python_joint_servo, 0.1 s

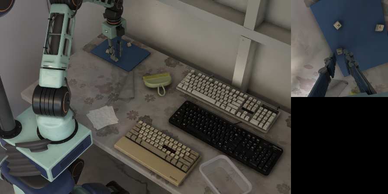R joints -29 43 -17 87 14 53 -74, 560 170 49, -1 -1 -100, 99 -14 -1, 23. Torso joints 252. Base. Camera -599 -873 1332, 56 42 -71, 60 -80 0
arm.servo_j([-0.512, 0.750, -0.296, 1.519, 0.249, 0.920, -1.296])
arm.gripper.move(0.023)
torso.move(0.252)
base.move(0.000, 0.000, 0.000)

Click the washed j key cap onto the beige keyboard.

arm.servo_j([-0.508, 0.756, -0.289, 1.513, 0.255, 0.910, -1.298])
